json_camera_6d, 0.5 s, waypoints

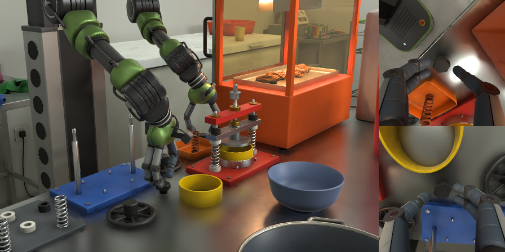R -64 123 1133, 0 96 29, -49 25 -83, 40, tips 0 -29 146, 12 28 147, -12 28 146. L 42 9 1507, 0 96 29, 100 -1 0, 40, tips 0 29 146, 12 -28 147, -12 -28 147. Base. Camera 488, 0 -96 -29
{"right": {"position": [-0.064, 0.123, 1.133], "rotation": [0.870, 0.145, -0.471, -0.492, 0.251, -0.834], "gripper": 0.040, "thumb": [0.000, -0.029, 0.146], "index": [0.012, 0.028, 0.147], "middle": [-0.012, 0.028, 0.146]}, "left": {"position": [0.042, 0.009, 1.507], "rotation": [-0.004, -0.288, 0.958, 1.000, -0.005, 0.002], "gripper": 0.040, "thumb": [0.000, 0.029, 0.146], "index": [0.012, -0.028, 0.147], "middle": [-0.012, -0.028, 0.147]}, "base": [0.000, 0.000, 0.000]}

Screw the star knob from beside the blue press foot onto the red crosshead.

{"right": {"position": [-0.064, 0.140, 1.138], "rotation": [0.870, 0.139, -0.473, -0.493, 0.255, -0.832], "gripper": 0.038, "thumb": [0.000, -0.027, 0.146], "index": [0.012, 0.025, 0.147], "middle": [-0.012, 0.026, 0.146]}, "left": {"position": [0.042, 0.026, 1.512], "rotation": [-0.003, -0.286, 0.958, 1.000, -0.006, 0.002], "gripper": 0.038, "thumb": [0.000, 0.026, 0.146], "index": [0.012, -0.026, 0.147], "middle": [-0.012, -0.025, 0.147]}, "base": [0.000, 0.000, 0.000]}
